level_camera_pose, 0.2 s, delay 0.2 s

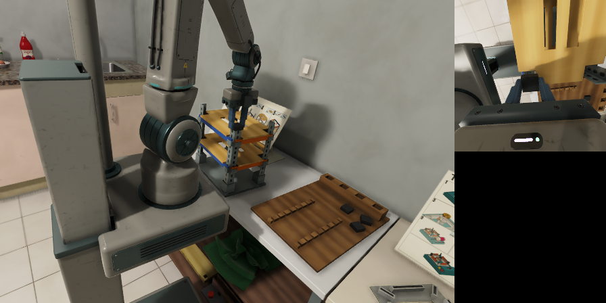R 69 316 800, 0 100 1, 85 -1 53, 34. Base. Camera 604, 5 47 88, 99 -11 0
R517579450500600501585499553034 B500500500

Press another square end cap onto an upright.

R517579450500600500585500553049
